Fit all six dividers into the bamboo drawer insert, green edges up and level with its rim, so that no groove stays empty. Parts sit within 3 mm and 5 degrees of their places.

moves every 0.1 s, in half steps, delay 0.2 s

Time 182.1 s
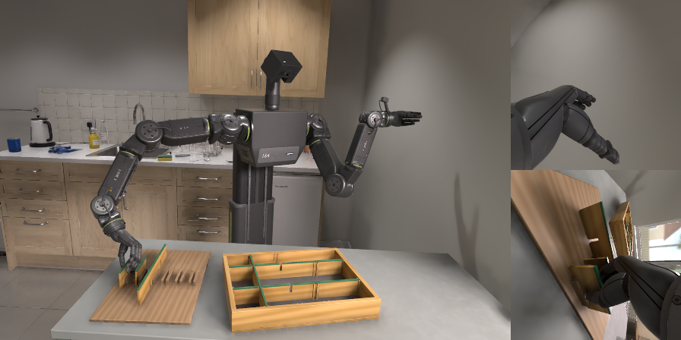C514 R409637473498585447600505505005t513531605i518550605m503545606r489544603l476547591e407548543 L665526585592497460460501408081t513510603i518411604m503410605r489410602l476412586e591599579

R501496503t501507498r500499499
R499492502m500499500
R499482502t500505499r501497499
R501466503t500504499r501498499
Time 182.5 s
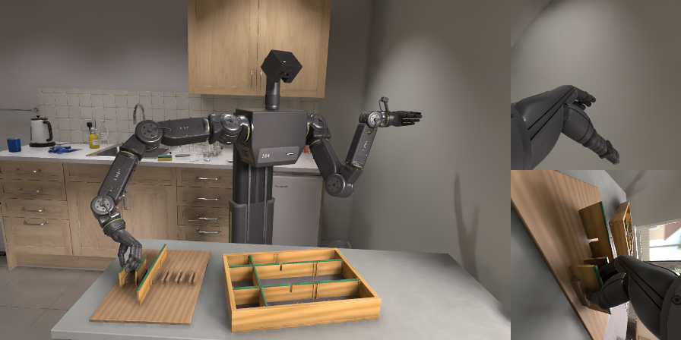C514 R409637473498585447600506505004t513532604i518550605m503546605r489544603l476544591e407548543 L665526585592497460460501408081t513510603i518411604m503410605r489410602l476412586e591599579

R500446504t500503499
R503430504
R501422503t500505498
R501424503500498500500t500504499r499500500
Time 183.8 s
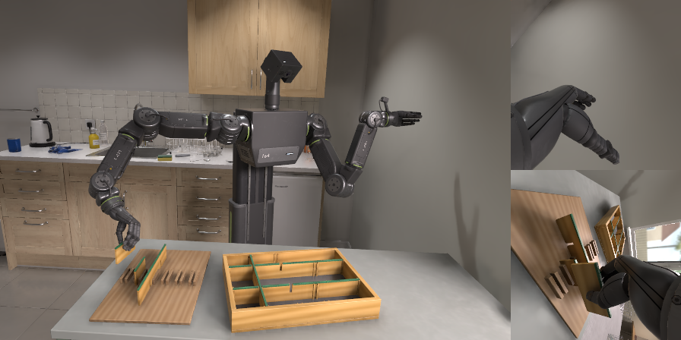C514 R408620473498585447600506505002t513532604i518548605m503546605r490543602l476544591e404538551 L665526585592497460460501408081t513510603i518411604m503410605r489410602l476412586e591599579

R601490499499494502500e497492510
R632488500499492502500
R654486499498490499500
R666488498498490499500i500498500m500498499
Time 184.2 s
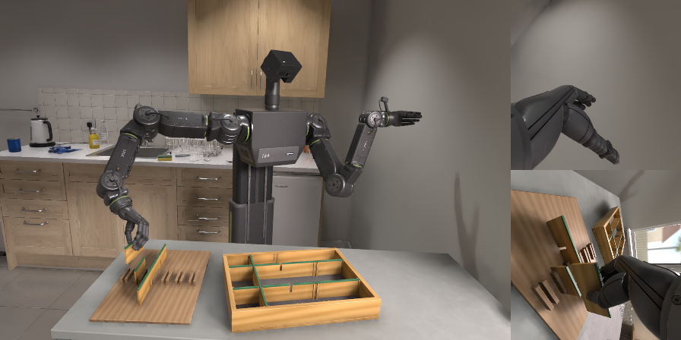C514 R418619473498585447600506507002t513532604i518548605m503546605r490543602l476544591e403537552 L665526585592497460460501408081t513510603i518411604m503410605r489410602l476412586e591599579

R672490499498488499500t500504499
R675490499498488499500i500497499
R676492500498488499500t500505499l500499500
R676492500498490499500
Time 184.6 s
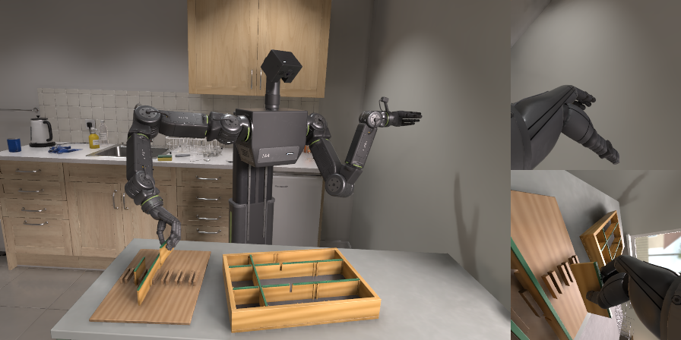C514 R442618472500585447599507512002t513532604i518548605m503545605r490543602l476544591e404536551 L665526585592497460460501408081t513510603i518411604m503410605r489410602l476412586e591599579

R676494500499490497500
R676494500497490496500
R675496499497490496500
R675498499497490498500
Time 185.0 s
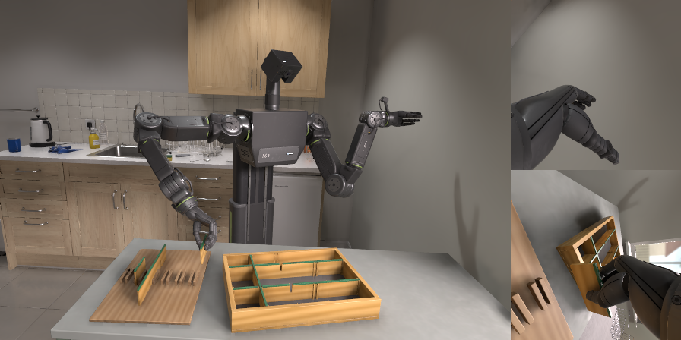C514 R469617472504585447598507518002t513532604i518548605m503545605r490543602l476544591e407542543 L665526585592497460460501408081t513510603i518411604m503410605r489410602l476412586e590599579

R673500498498490499500e569598429
R674500496497490501500e586594424
R674502496497490501500e599588425
R676504497497490501500e614582426
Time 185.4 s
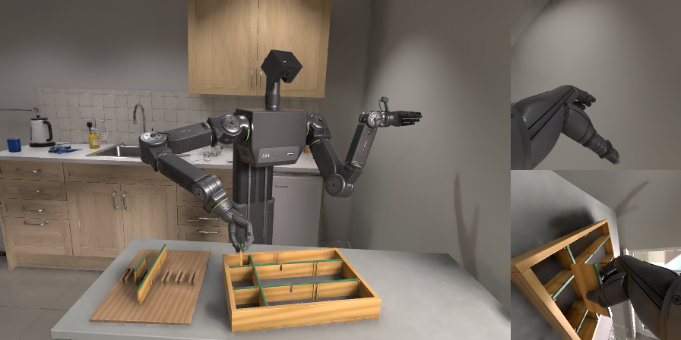C514 R496618471507584447597506524002t513532604i518548605m503545605r490543602l476544591e414556534 L665526585592497460460501408081t513510603i518411604m503410605r489410602l476412586e590599579

R675506499498490499500e626574430
R674510500498490499500
R669512500498490499500
R660514500497490501500
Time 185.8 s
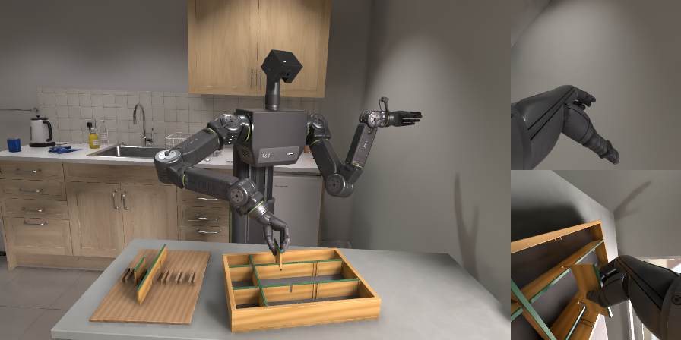C514 R523619470510584447596507529002t513532604i518548605m503545605r490543602l476544591e431569522 L665526585592497460460500408081t513510603i518411604m503410605r489410602l476412586e590599579

R636516502497490501500
R608516503
R569510504
hold
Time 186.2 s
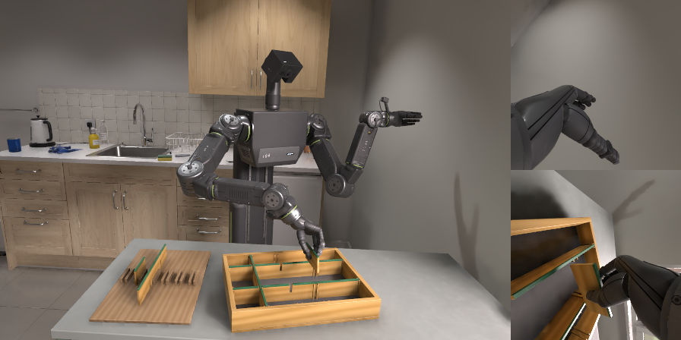C514 R547621469513584447594507533002t513532604i518548605m503545605r490543602l476544591e451577515 L665526585592497460460500408081t513510603i518411604m503410605r489410602l476412586e591599579

hold
Rt499503499
hold
hold
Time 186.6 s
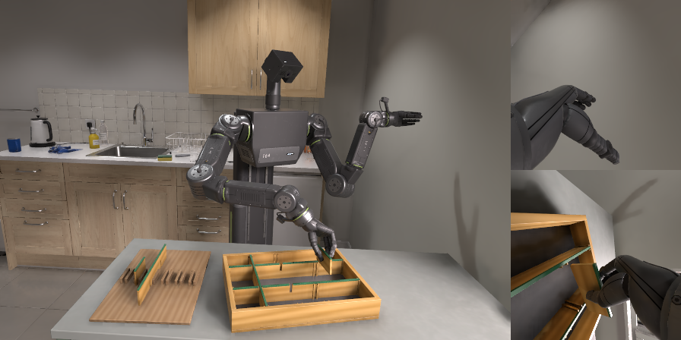C514 R553622469513584447594507534002t513532604i518548605m503545605r490543602l476544591e459580513 L665526586592497460460500408081t513510603i518411604m503410605r489410602l476412586e591599579

Ri500498500m501499500
hold
R497500501
R496500500
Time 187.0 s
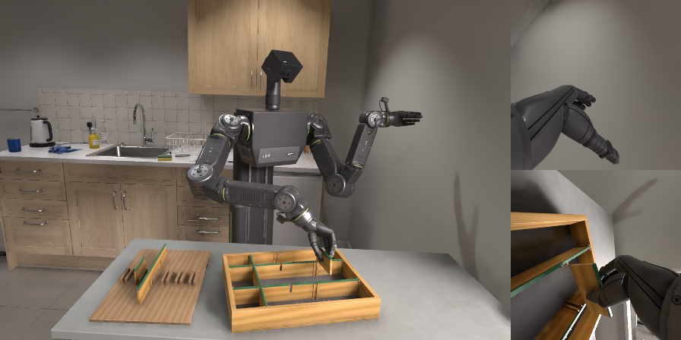C514 R553622469513584447594507534002t513532604i518548605m503545605r490543602l476544591e459580513 L665526585592497460460500408081t513510603i518411604m503410605r489410602l476412586e591599579

hold
hold
R499498502
hold
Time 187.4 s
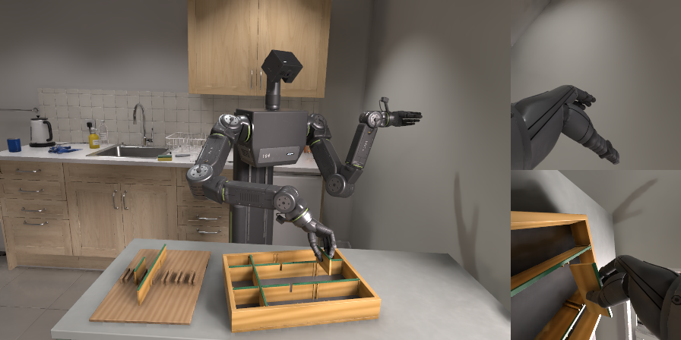C514 R553622469513584447594507534002t513532604i518547605m504545605r490543602l476544591e459580513 L665526585592497460460500408081t513510603i518411604m503410605r489410602l476412586e591599579

hold
R500500504503500502500
R500502504505502503500
R500506504506502506500
R501508503
R501512503502502501500
R501512503
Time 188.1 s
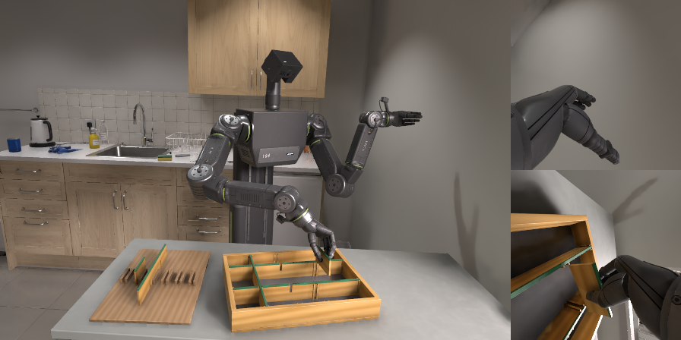C514 R553623469512585448594508534002t513532604i518547605m504545605r490543602l476544591e459580513 L665526585592497460460500408081t513510603i518411604m503410605r489410602l476412586e591599579

R498510503498500499500
R498506503
R498508503500500500500
R499510502504500500500
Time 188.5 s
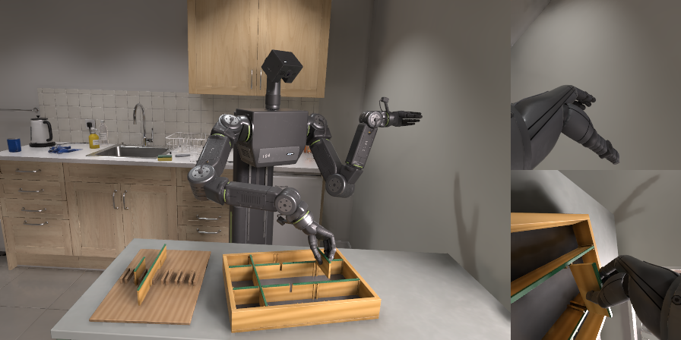C514 R553625469511585449594508533002t513532604i518547605m504545605r490543602l476544591e460580513 L665526585592497460460500408081t513510603i518411604m503410605r489410602l476412586e591599579

R500510500508500502500
R501508498512500502500
hold
R500502500
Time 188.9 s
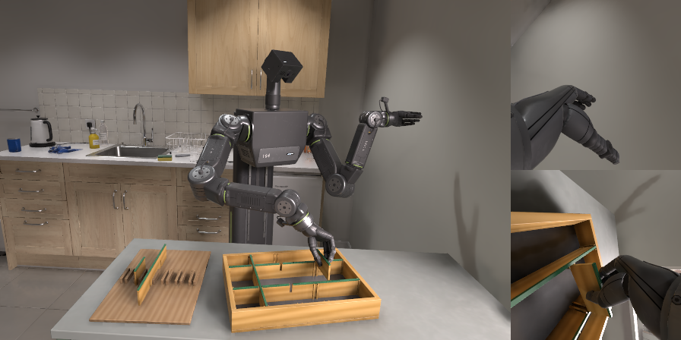C514 R553626470511586450594508534002t513532604i518547605m504545605r490543602l476544591e460581514 L665526586592497460460500408081t513510603i518411604m503410605r489410602l476412586e591599579

hold
hold
hold
R499508502
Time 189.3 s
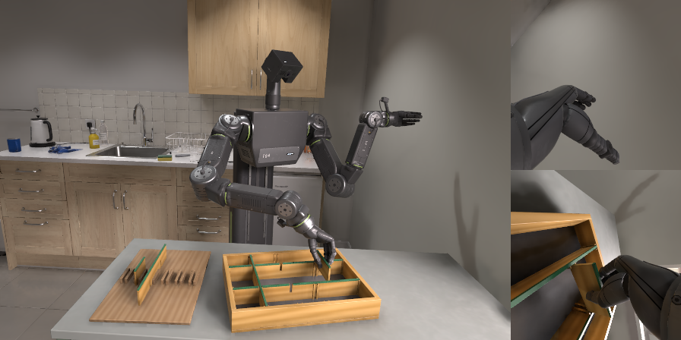C514 R553627469510588454594507534002t513532604i518547605m504545605r490543602l476544591e462581513 L665526585592497460460500408081t513510603i518411604m503410605r489410602l476412586e591599579

R499520502
R499532502
R499540502
R499540502
R499538502
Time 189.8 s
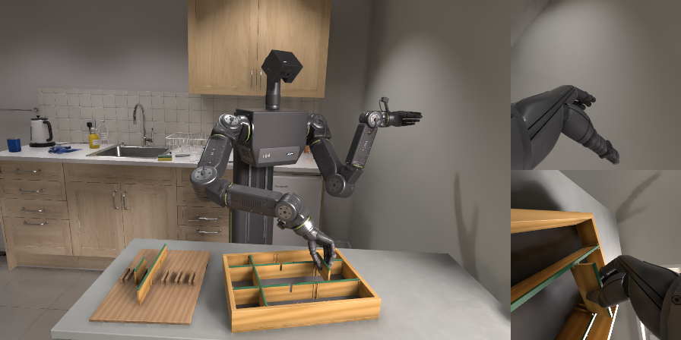C514 R553630469510588454594507534002t513532604i518547605m504545605r490543602l476544591e462582514 L665526585592497460460500408081t513510603i518411604m503410605r489410602l476412586e591599579

R499530502
R498522503t500503499r499500500
Rt500501500i500499500m500499500r499500500
Rt500499500i500501500m500501500r500501500l500501500
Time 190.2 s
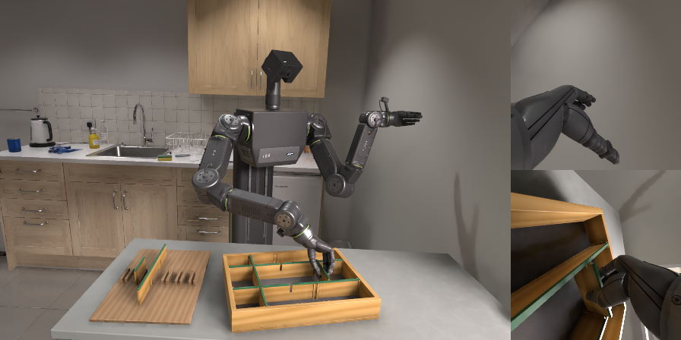C514 R553636469510588454594507534002t513532604i518547605m504545605r490543602l476544591e463584515 L665526585592497460460500408081t513510603i518411604m503410605r489410602l476412586e591599579

Rt500499500i500502500m500502500r501502500l500502500
Rt500498500i500502500m500503500r501503500l500503500
Rt500497500i500503500m500503500r500503500l500503500
Rt500494500i500506500m500507500r500507500l500508500
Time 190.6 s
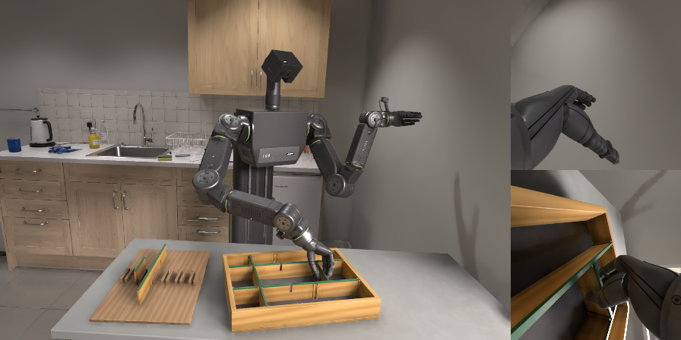C514 R553637469510588454594507534004t513530605i518549605m504546605r490544602l477544591e464585515 L665526586592497460460500408081t513510603i518411604m503410605r489410602l476412586e591599579

Ri500504500r500507500
Rt500497500r500507500l500507500
Rl500505500
hold
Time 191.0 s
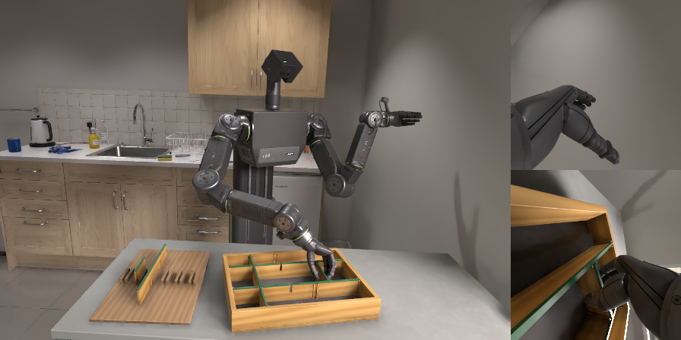C514 R553638469510588454594507534015t513525605i518554605m504552605r490550602l477552591e464585515 L665526585592497460460500408081t513510603i518411604m503410605r489410602l476412586e591599579

Rr500501500
hold
hold
R501470503e499482490
R495440502
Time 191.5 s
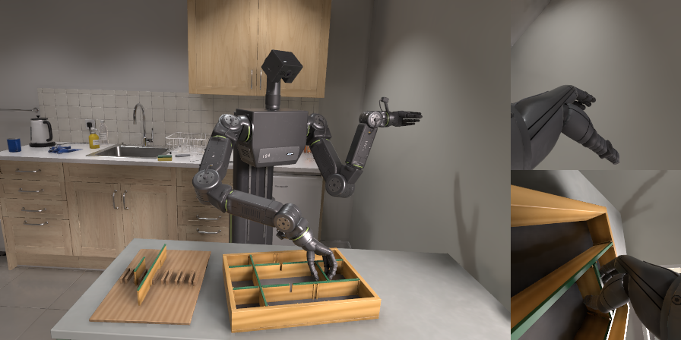C514 R553638469510588454594507534017t513524605i518554605m504554605r490554602l477557591e464585515 L665526585592497460460500408081t513510603i518411604m503410605r489410602l476412586e591599579

R460416503498504499500
R416412503497506496500
R373422507494508494500
R342436508494510494500
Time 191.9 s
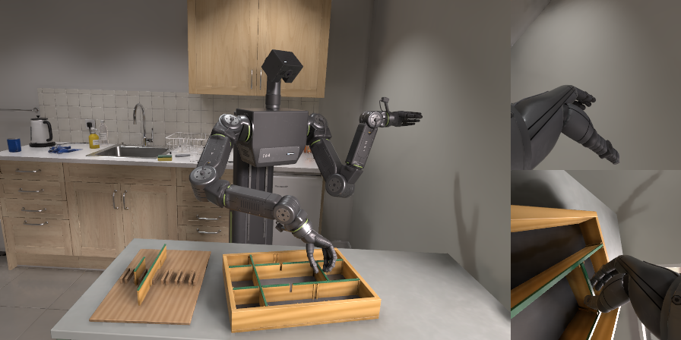C514 R550629469510588453594507533017t513524605i518554605m504554605r490554602l477557591e461581514 L665526585592497460460500408081t513510603i518411604m503410605r489410602l476412586e590599579

R328452510493510496500
R321464510495510497500
R321472510495510497500
R319478509497512498500
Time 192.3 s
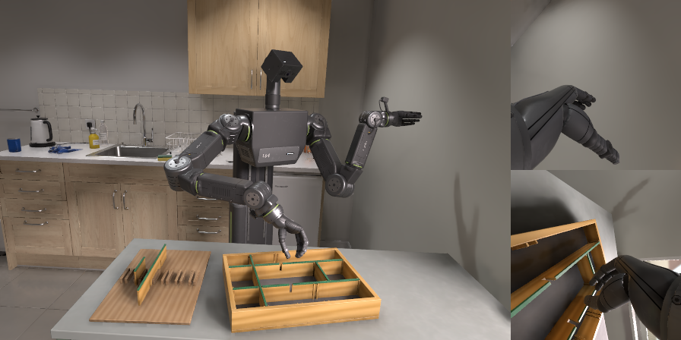C514 R527620470510586450596505528017t513524605i518554605m504554605r490554602l477557591e440574518 L665526585592497460460501408081t513510603i518411604m503410605r489410602l476412586e590599579

R319484509497512498500
R317488508496512500500
R319494509497512501500
R320500507497512501500
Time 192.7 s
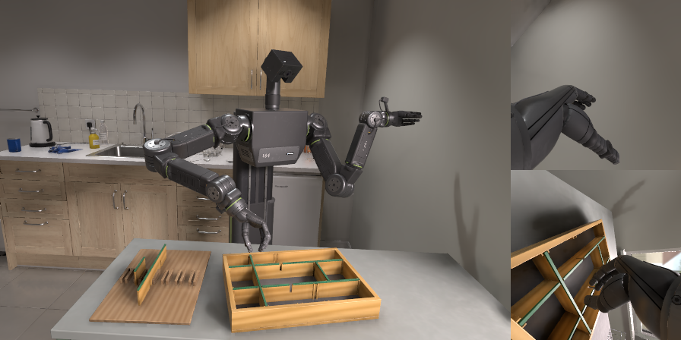C514 R500616471509584447597504522017t513524605i518554605m504554605r490554602l477557591e419562530 L665526585592497460460501408081t513510603i518411604m503410605r489410602l476412586e590599579

R322504507497514501500
R323510505499514502500e466426557
R323516505499514502500
R323522505501514503500
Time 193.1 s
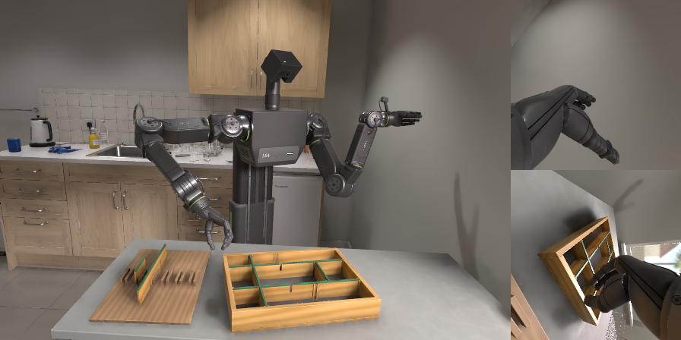C514 R473617472506584446599504517017t513524605i518554605m504554605r490554602l477557591e409545541 L665526585592497460460501408081t513510603i518411604m503410605r489410602l476412586e590599579

R327532507501514503500
R336538507503514504500
R361538507503512504500
R391536506503508504500
